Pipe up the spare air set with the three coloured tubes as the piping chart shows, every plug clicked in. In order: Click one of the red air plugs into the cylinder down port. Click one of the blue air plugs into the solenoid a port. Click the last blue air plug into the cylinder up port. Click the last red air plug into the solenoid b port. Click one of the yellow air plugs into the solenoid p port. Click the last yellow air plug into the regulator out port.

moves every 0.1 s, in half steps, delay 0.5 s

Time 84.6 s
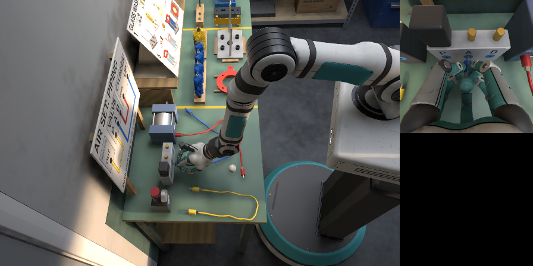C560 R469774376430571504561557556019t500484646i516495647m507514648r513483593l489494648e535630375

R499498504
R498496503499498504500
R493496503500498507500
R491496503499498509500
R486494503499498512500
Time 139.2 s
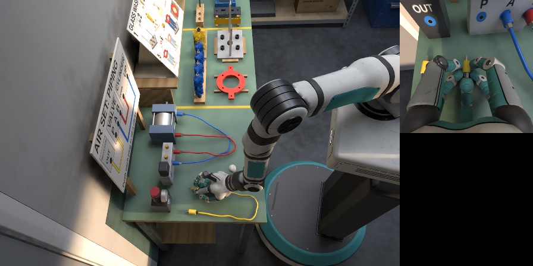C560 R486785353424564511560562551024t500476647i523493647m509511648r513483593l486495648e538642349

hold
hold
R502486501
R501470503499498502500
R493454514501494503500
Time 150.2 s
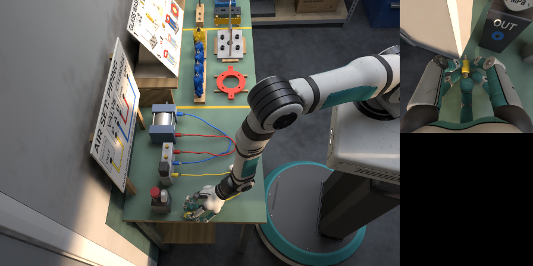C560 R478785331428564474529562573028t500476647i523493647m512517646r513483593l481494646e536643352

Rm495493499
Rm494494499l508503499
Rm493494499l508504499
Rm491494497l508505498
Rm488492494l512508494
Rm488493493l511509493
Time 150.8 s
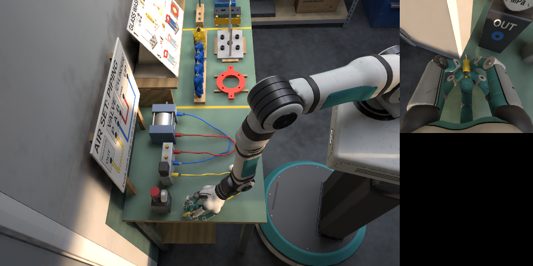C560 R478785331428564474529562573023t500476647i523493647m508510647r513483593l489496647e536643352

Rm489496494l508509494
hold
hold
R502490501498502499500
R502478501498506499500
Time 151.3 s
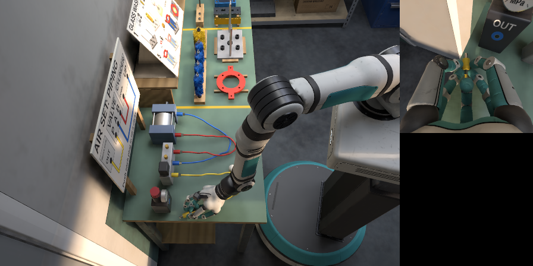C560 R478784331428564474529562573021t500476647i523493647m507508650r513483593l490495650e537643352

R502466501500516500500
R502462501500524500500
R500464507500530500500
R497470515500532500500
R494480523500532500500
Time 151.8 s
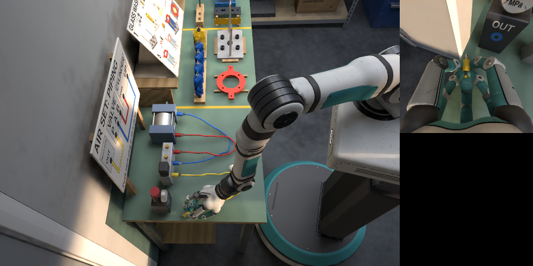C560 R478783331428565475530562572022t500476647i523493647m506511649r513483593l488498650e537642352

R490490529500528500500
R488494525500520500500
R487496520502510501500
hold
hold
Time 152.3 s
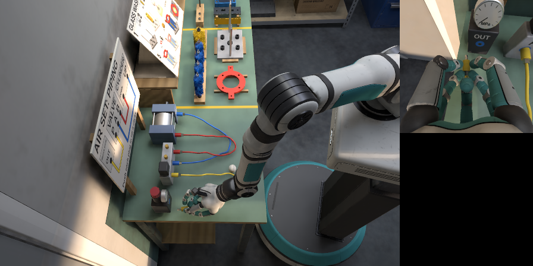C560 R477775334424565493547562563022t500476647i523493647m505511650r513483593l488498650e541634346

hold
R502498501
hold
hold
hold
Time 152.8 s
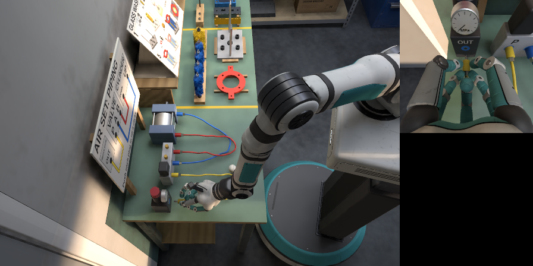C560 R474774339424565503554562557022t500476647i523493647m505511650r513483593l488498650e541634346

R494494501498500499500
R488490499499500497500
R488490499499500497500
R492492502499500497500
R493494503
R493496503
R492498502
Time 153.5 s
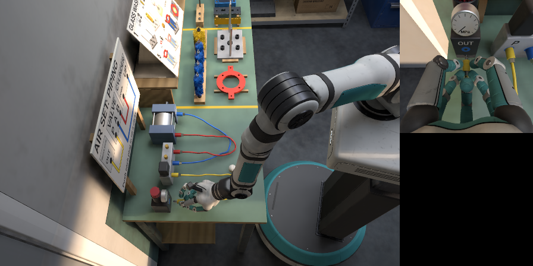C560 R473774339424565502555562556022t500476647i523493647m505511650r513483593l488498650e541634346

R492498502
R493498503
R494496501
hold
hold
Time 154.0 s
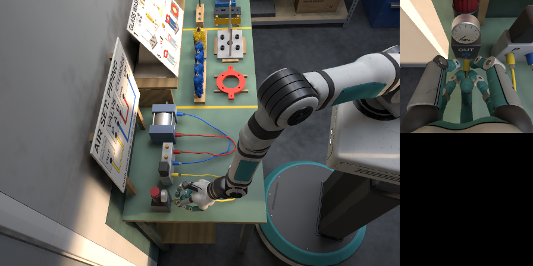C560 R470773339425566502556561557022t500476647i523493647m505511650r513483593l488498650e541633348

R499498502
hold
hold
hold
Rt500508500i492502500
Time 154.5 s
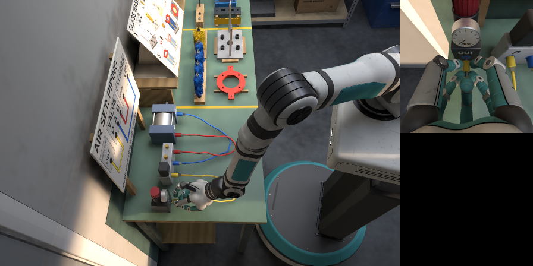C560 R468773339425566502556561557023t500476647i523493647m505512650r513483593l487500650e540633348

hold
hold
hold
hold
hold
hold
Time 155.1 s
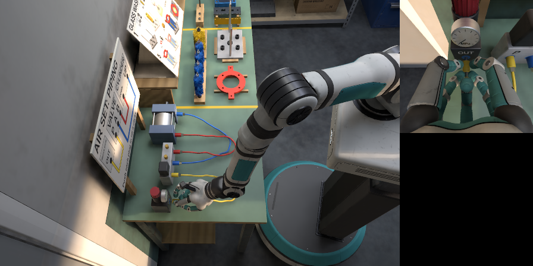C560 R468773339425566502556561557021t500479647i520493647m504512650r513483593l487500650e540633348

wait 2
R497498501
R496498499
R493498500
R490496501499502504500
R484494502
R483492500499500504500
R478488500
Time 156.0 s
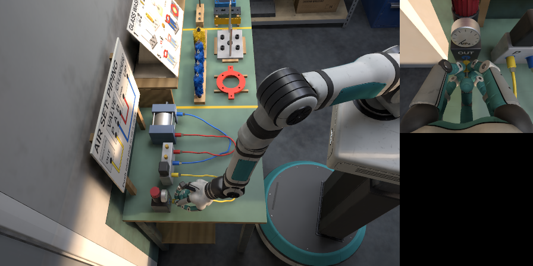C560 R468773339425566502556561557018t500484647i515495647m504513650r513483593l487500650e540633348

R474490502
R473490501m494488494l513500494
R471490500m495488494l514500494
R473492501
R474492502
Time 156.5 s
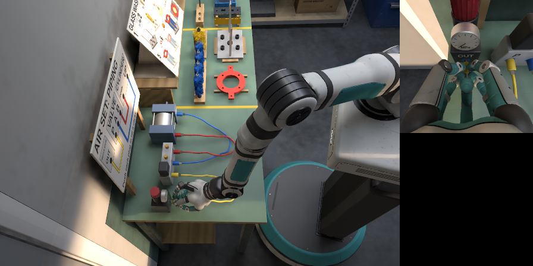C560 R466773339424565503555562556019t500484647i515495647m503515650r513483593l485502650e540634348

R474492502
R477494502
R490500501
R503504499
R510506499
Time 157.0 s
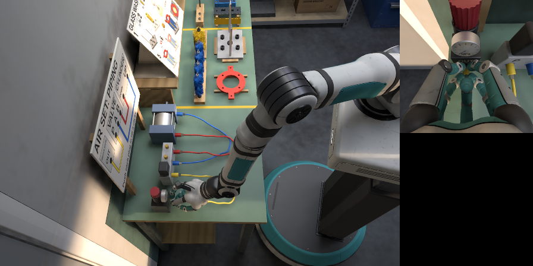C560 R464772339425566503556561556020t500484647i515495647m500517650r513483593l483505650e540633349

R513504502
R511500502501500503500m493492495l511504495
R509500501m493495496l509506495
Rm494497497l509507495
R506498502m495497497
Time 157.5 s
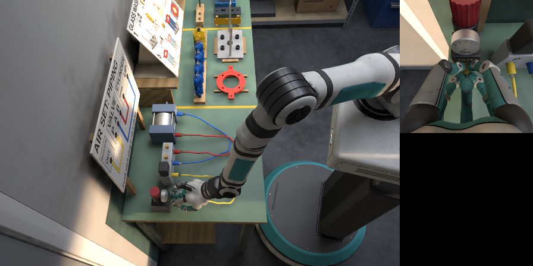C560 R465772339424565503555562556019t500484647i515495647m503514650r513483593l485502650e540633349

Rm496498497
hold
hold
Rt500492500i508498500m506506501l492496501
hold
Rm506506501l493495501
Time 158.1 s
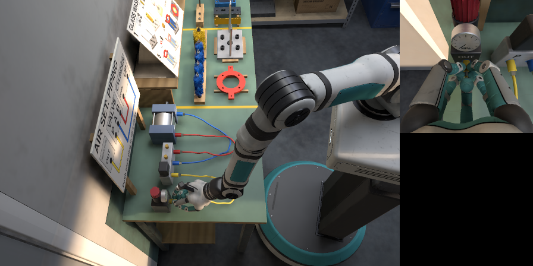C560 R466773339423564503554562556017t500484647i515495647m505512649r513483593l487499650e540634348

Rm504503499l495496500
Rm501500498l498498499
Rm500499498l498499498
Rl500500498
Rm500500499l501500498
Rl501500498
hold
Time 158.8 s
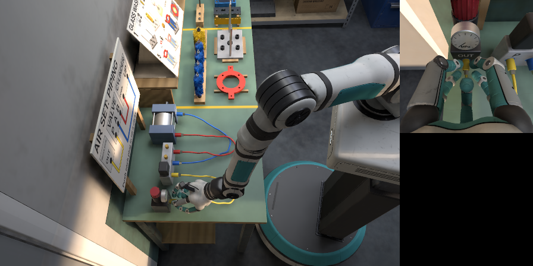C560 R467773339424564503554562556028t500476647i522493647m511517649r513483593l481495651e540634348

hold
R509484501
R519468501
R529450500
R540438501
R553432500
R563434499
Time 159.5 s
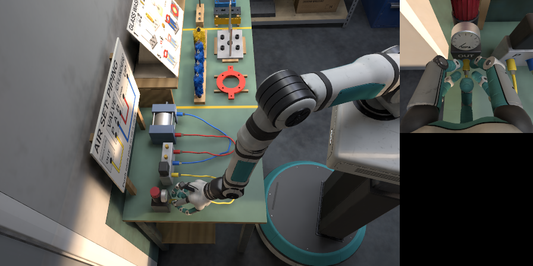C560 R467773339424564503554562556027t500476647i523493647m511516647r513483593l481494647e540634348

R568436500
R568440500
R560450500
R549462499
R533472501
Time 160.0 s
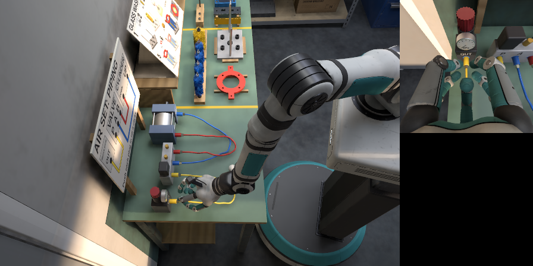C560 R476760338424564503554562556027t500476647i523493647m511516647r513483593l481494647e546620347

R523480501
R513490502
hold
hold
Rm503503500r493509527l496498500
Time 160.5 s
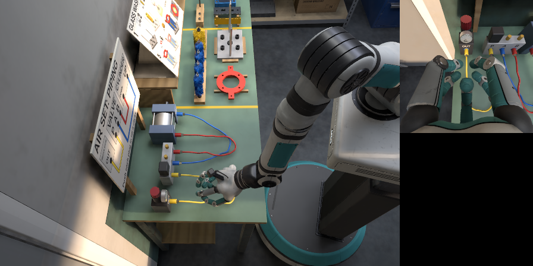C560 R492745338423564503554562556027t500476647i523493647m511516647r513483593l481494647e557605346

Rt500496500i503499500m505506500r475534550l493497500
Rt500493500i507498500m507508500r474534546l490496500
Rt500490500i510497500m507510500r474535529l489496500
Rt500489500i511496500m507510500r482525511l488496500
Rt500489500i512496500m507510500r487518505l488496500
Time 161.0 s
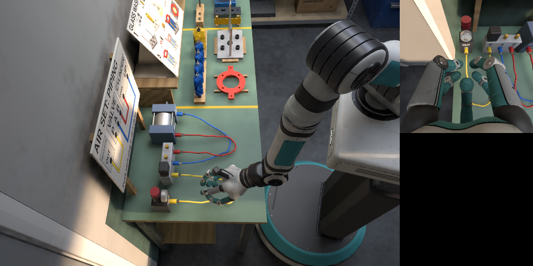C560 R495743338424564503554562556027t500476647i523493647m511517647r513483594l481494647e559602346

Rt500489500i512496500m507510500r489515502l488496500
Rt500489500i512496500m507510500r491513501l488497500
Rt500488500i511496500m507510500r492512500l489497500
Rt500488500i511496500m507510500r492511500l489497500
Rt500488500i511496500m507510500r493510500l489496500
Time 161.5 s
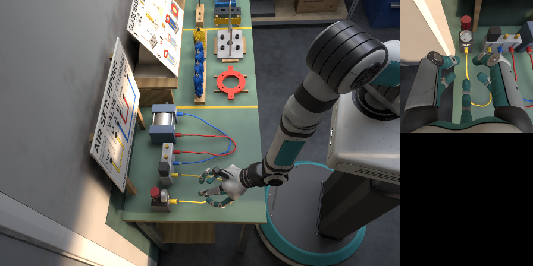C560 R495743338424564503554562556051t500464647i533489647m520528647r482524645l467489647e559602346

Rt500489500i512496500m507510500r493510500l488496500
Rt500489500i512496500m507510500r493510500l488496500
Rt500489500i512496500m507510500r493510500l488496500
Rt500488500i512497500m507510500r493510500l488496500
Rt500489500i511497500m507510500r493509500l489496500
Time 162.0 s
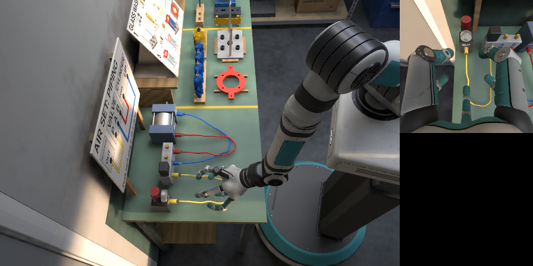C560 R495743338424564503554562556089t500447647i549484647m530542647r469543647l451484647e559602346

Rt500489500i511497500m507510500r493509500l489496500
Rt500490500i511496500m507510500r493509500l489496500
Rt500490500i511496499m507509499r493510499l489497499
Rt500492500i509497499m506507499r493509499l490497499
Ri507498500m504505500
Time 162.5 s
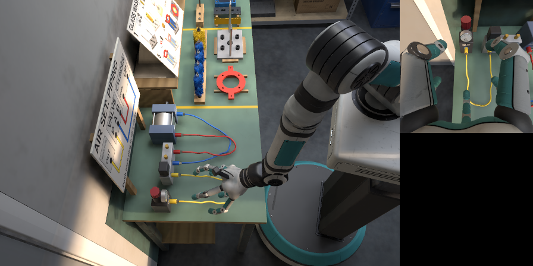C560 R495743338424564503554562556125t500429647i567478647m541557647r459557647l433478647e559602346

Ri504499500
Rt500498500
Rt500497500
hold
hold
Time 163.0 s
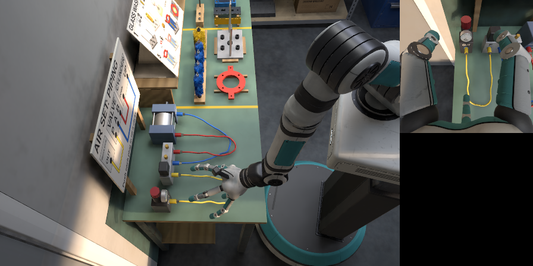C560 R495743338424564503554562556158t500414647i583473647m551570646r448571646l417473646e559602346

hold
hold
hold
hold
hold
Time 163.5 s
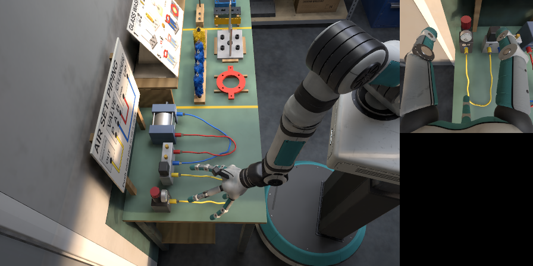C560 R495743338424564503554562556158t500410647i586472647m553572647r447573646l415472646e559602346

hold
hold
hold
hold
hold
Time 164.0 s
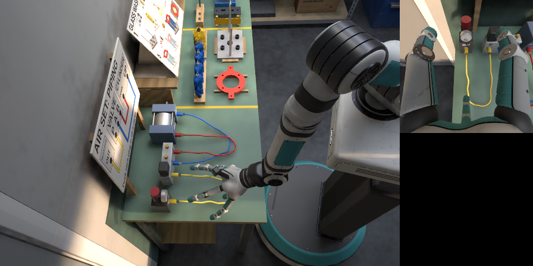C560 R495743338424564503554562556158t500410647i586472647m553572647r447573646l415472646e559602346

done
